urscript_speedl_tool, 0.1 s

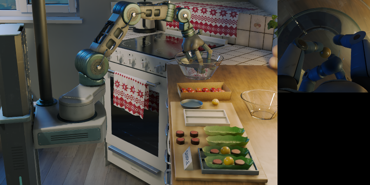R 295 511 1845, 37 93 4, 11 0 -99, 23, tips 0 -16 157, 39 0 158, 0 25 159, 23 0 98. Base. Camera 566, 0 33 94, 100 0 0

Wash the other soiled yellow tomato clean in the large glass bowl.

speedl(in_tool([-0.099, 0.045, -0.033, 0.00, 0.00, 0.00]), a=5)
rq_move(243)
set_thumb([0.000, 0.000, 0.000])
set_index([0.000, 0.000, 0.000])
set_middle([0.000, 0.000, 0.000])
set_ring([0.000, 0.000, 0.000])
set_base([0.000, 0.000, 0.00])
